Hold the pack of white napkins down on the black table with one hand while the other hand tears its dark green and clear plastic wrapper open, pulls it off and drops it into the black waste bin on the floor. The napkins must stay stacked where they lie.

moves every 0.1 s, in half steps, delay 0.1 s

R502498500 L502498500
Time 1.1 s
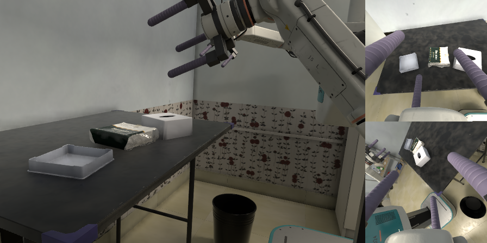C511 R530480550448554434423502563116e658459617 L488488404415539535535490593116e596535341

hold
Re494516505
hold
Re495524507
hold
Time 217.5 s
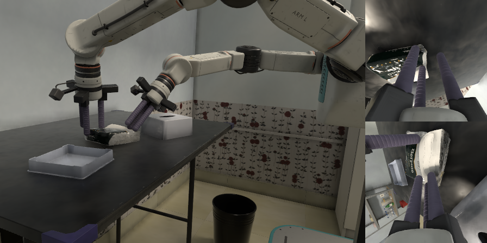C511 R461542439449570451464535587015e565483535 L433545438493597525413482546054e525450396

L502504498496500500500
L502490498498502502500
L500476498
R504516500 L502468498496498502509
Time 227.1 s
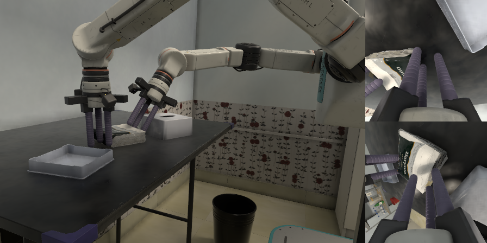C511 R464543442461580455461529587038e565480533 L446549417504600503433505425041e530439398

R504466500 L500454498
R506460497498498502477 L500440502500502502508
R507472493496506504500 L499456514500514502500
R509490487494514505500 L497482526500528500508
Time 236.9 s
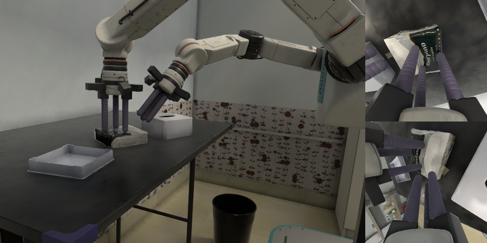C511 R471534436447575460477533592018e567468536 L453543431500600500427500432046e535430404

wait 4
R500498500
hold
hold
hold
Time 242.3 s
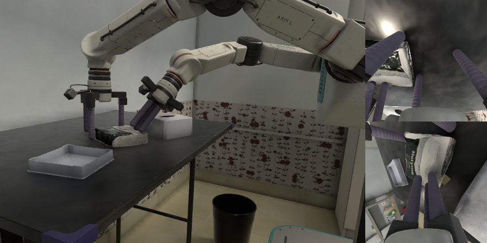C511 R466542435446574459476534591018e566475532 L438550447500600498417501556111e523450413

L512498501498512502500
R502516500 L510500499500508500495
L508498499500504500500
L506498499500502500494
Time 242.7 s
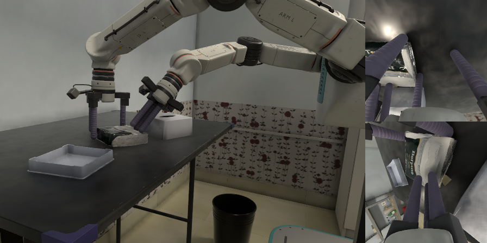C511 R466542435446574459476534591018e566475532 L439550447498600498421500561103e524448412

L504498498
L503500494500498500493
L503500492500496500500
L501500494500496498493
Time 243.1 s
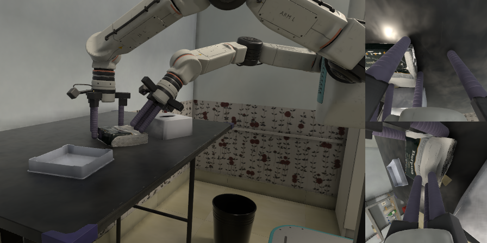C511 R466542435446574459477534591018e566475532 L439550446498600498421500561090e524447411

L501500494498496498500
L501500494498496500493
L501498492500496500500
L503498492500496500494
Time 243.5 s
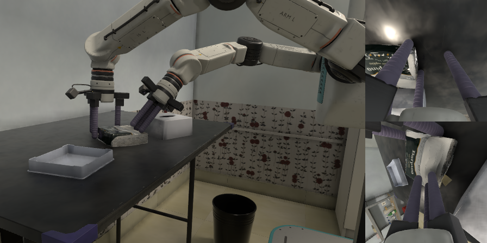C511 R466542435446574459477534591018e566475532 L439550444498600497419500559077e524448411

L501500492500496500500
L501500494500496498493
L501500494498494498500
L501500494498494500493
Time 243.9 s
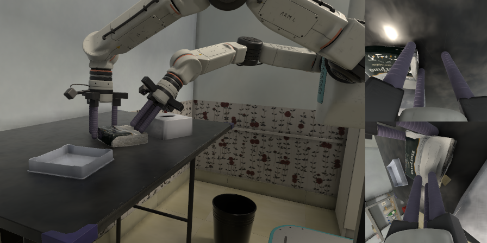C511 R466542435446574459477534591018e566475532 L438550443499600497418501557065e524448410

L501500494500496500500
L501498492500496500493
L501500492498494500500
hold
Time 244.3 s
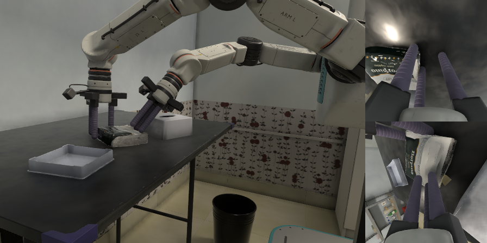C511 R466542435446574459477534591018e566475532 L438550441498600496415501553053e524448410

L504500498
hold
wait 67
L498500504500490498511
R502520502 L493500509502482498531
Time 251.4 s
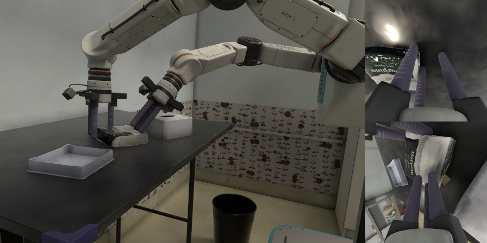C511 R466542435446574459476534591018e566475532 L438550441498600496414501552052e523449411

L495498515502494500500
R504522500 L504498520502508500526
R502524500 L508498523502516500500
R502526500 L510500521500520500500
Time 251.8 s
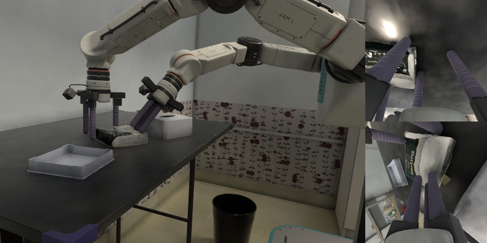C511 R466542435446573459476534591017e566475532 L437550444499600497414501550103e523449412

L511500513500520500500
L515500505500520500496
L514500501500518500500
L512500499500518500493
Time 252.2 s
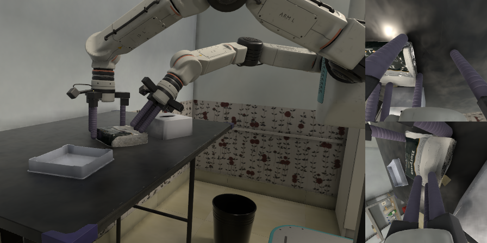C511 R466542435446573458476534591017e566475532 L440550447498600497422500563100e524448411

L512502497500516500500
R502526502 L511502493500512498489
L511502487498504498500
L510502483498496498490
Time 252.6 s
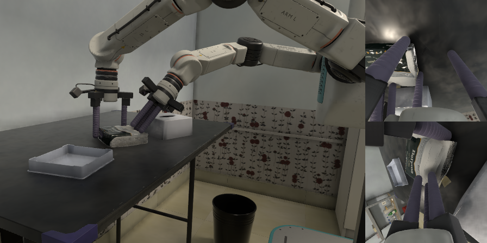C511 R467542434446573458476534591017e566475532 L441550447498600498428500569087e524447409

L508502483
L507502485498500498490
L507504487498500498500
L509502487498500498490
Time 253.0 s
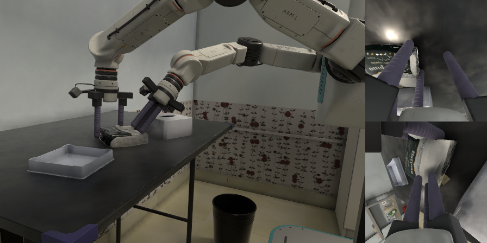C511 R467542434446573458476535591017e566475532 L441550445497600497426499567071e525446408

L509502485498500498500
L509504487498500496489e499500508
L509504487498500496500
L509504489498500498489
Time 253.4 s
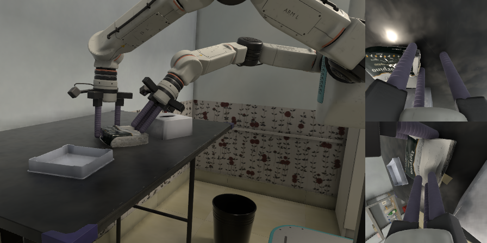C511 R467542434446573458476535591017e566475532 L441550443497600497424499566056e525445408

L509504487496498498500
L509502487496498496488
L509504487496498496500
L509504487498498496488
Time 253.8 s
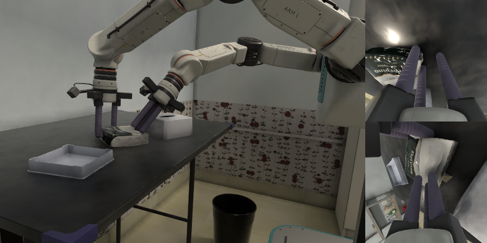C511 R467542434447573458476535591017e566475532 L441550441496600496423500564040e525445408

L509504487496496498500
L511504487496496498500
hold
hold
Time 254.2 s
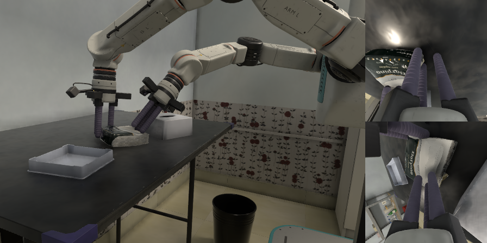C511 R467542434447573458476535591017e566475532 L440550440496600494421500561031e525444408

L512504497498500496506
hold
hold
L512504497500502496500
hold
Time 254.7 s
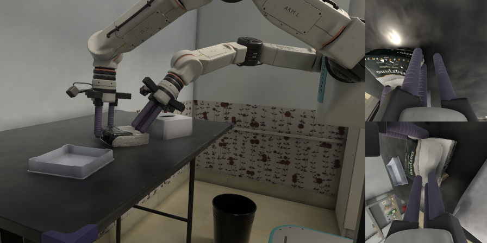C511 R467542434447573458476535591017e566475532 L440550440496600494420500561031e525444408

hold
L504506496500498496510
L498506496502498496518
L494504497502498496500
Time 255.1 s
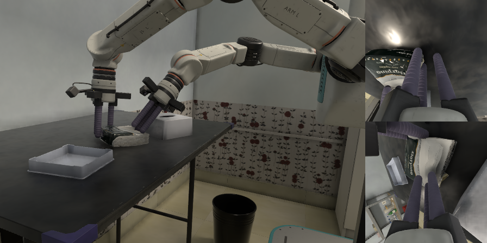C511 R467542434447573458476535591017e566475532 L439550440496600494420500560044e525446408

L490504497502500496511
L486502497502504498500
L488502497
L488500501500496498500
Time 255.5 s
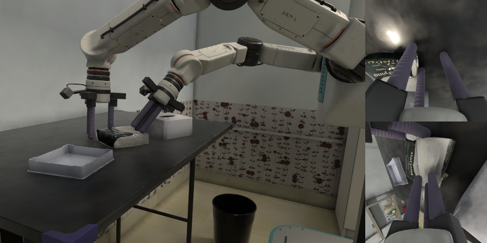C511 R467542434447573458476535591017e566475532 L437550439498600496420500560059e523449409

R498524504 L486500505500490498500
R498520504 L485500508500486500500
R498516504 L485500510500486500503
R498512504 L493500507500492500500
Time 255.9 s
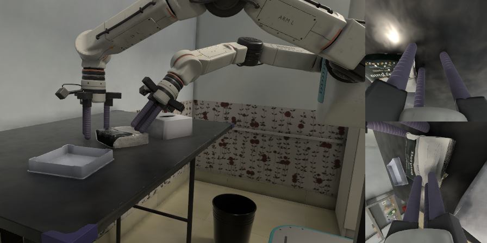C511 R467542434446573458476535591017e566475532 L434550440499600496417501555059e522452412

R498510504
R500510504
hold
hold
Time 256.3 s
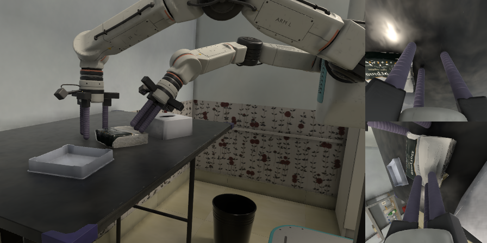C511 R466542434447574458476534591018e566475532 L433550441499600496415501552062e521453413

hold
hold
R500510504 L500470500
L500444500
L500442504
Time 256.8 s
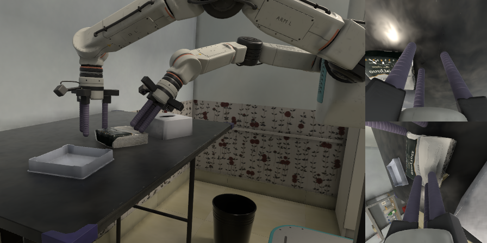C511 R466542434447574458476534591018e566475532 L432544441499600496415501552062e522450413

R500508504 L502458500500498500500
R500498504 L514478476500494500500
R500484504 L531492451500488500500
R502472502 L538496442502486500500
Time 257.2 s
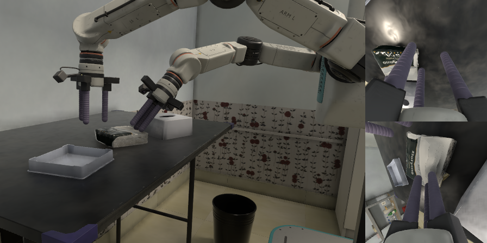C511 R466541435447574459477534591018e566474532 L435539436499600496412501548062e525445408

R504466502 L540494444502486500500e522474456
R497478510500498500500 L541496450500486500500
R488492519500496500500 L540496456500486500503
R477498531500492500500 L540498460500486500500
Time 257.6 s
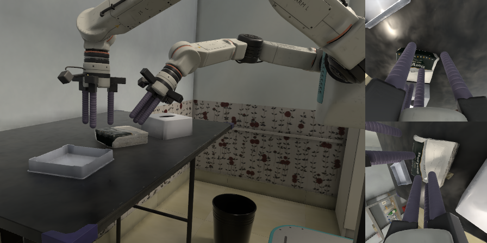C511 R465536437448574458476534591018e566473533 L443538424499600497408500538062e531438397

R472500537500490500500 L542498463500486500513
R472502539498492500500 L545498471502484500500
R477504532498492500500 L546498477502484500515
R486512520 L546498479500482500500
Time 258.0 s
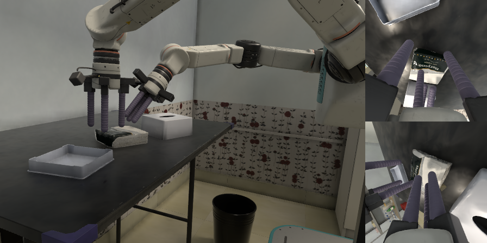C511 R459537443451574455470534589018e566477535 L451539418498600498404499528080e536434390

R497520506 L547496483500480500515
R504518500 L547498487502480500500
R504512502 L547498489502480500509
R502510502 L548498493502480500500e521482490
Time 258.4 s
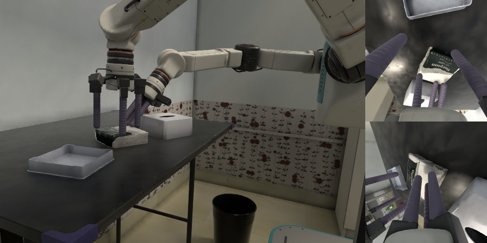C511 R457541445451574454469534589018e565481535 L462539414498600499401498512115e545428382

R502510502 L544498498502480500500
R504512502 L528498501
R502514502
R502514500502500500500 L502500500
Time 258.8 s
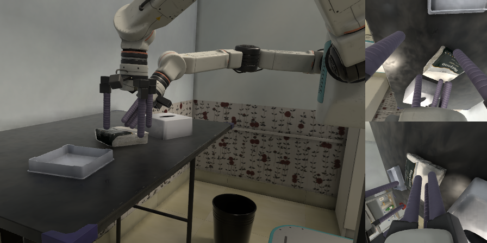C511 R457542445451574454469534588018e565482535 L468539414498600500400498503114e548425380

R502512500
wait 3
L500498502
hold
L500498502
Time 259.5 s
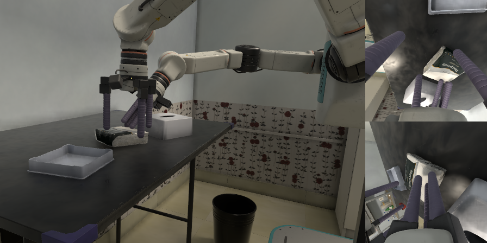C511 R457542445450574454468534589018e565482535 L468539414498600500400498503114e548426380

hold
hold
L500524502498498500500
L500548502498498502500
R502516500 L500548500
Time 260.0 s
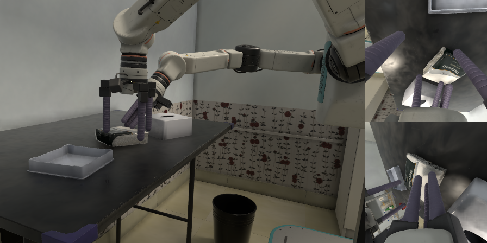C511 R457542445450574454468534589018e565482535 L468544414498600499400498502114e546427381

R502518500 L502534500500498502500
R502520502 L502522504500496500500
R502522502 L503514508500492500495
R502526500 L501508512500488500500
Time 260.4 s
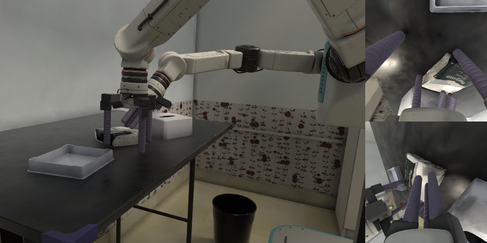C511 R457542445450573454468534588018e565482535 L468550415498600499400498499114e543430382

R502528500 L501504514500484500492
R504528500 L502500516500482500500
R504528498 L502498516500482500494
R506528495 L498498516500482502500
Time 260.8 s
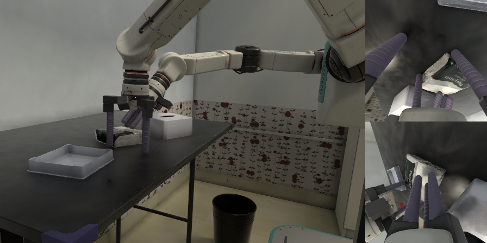C511 R457542445450573454468534588017e565483536 L469550417498600498401498486101e542429385

L493500515500486502490
R507528493 L487498513
R509528491 L485498514500498502490
L483498512500500502490
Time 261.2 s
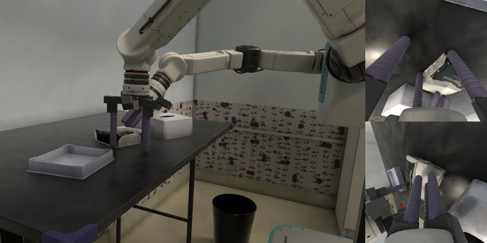C511 R457542445449573454468534589017e565482536 L468551419498600498402498482084e541429387

L483498510502498502490
L483498510502498504490
L483498510500498504490
L483498508500496504490
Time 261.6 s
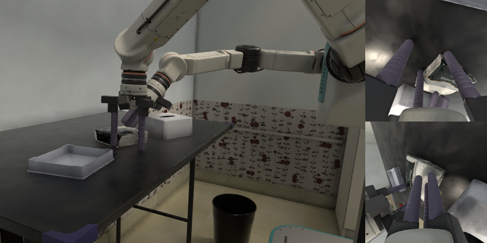C511 R457542446449573455469533589017e565482536 L467551419498600497401497484076e541430387

L483498510502496504490
L485498510502498504490
L485498510502498504490
L483498510500498504490
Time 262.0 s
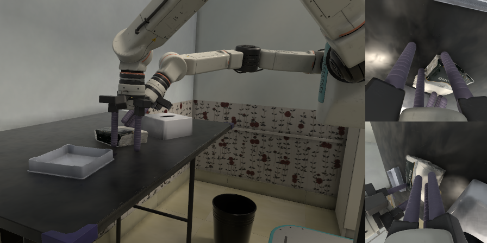C511 R457542446449573455469533589017e565482536 L465551418497600498401497485061e540430387

L481498510500498502490
L485498512500498502490
L485498512502498504490
L485498512502498504490
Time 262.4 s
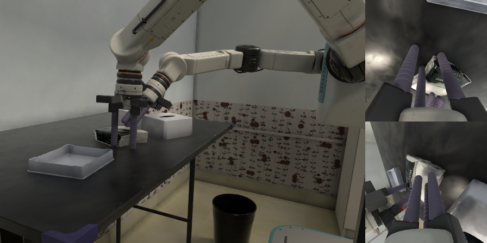C511 R457542446449573455469533589017e565482536 L463551418496600497401496486046e539431388

L485498512500500504490
L487498511501500506490
L487498513501500506490
L487498511502502504490
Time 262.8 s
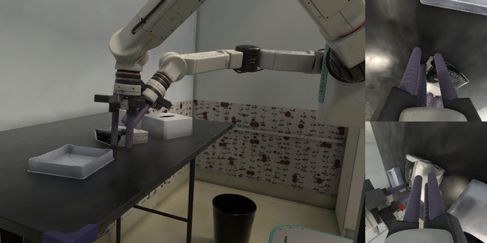C511 R457542446449573455469533589017e565482536 L462551418494600496401494488033e539431388

L487498511502502504490
L491498513
hold
hold
